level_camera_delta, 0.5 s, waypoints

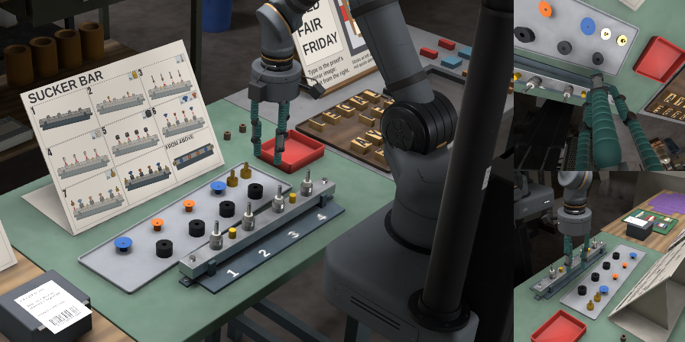R 78 919 1550, 1 100 -1, -37 1 93, 45. Camera 1046, 3 53 85, 100 -5 0

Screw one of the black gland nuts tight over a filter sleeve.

R471561513501468501500
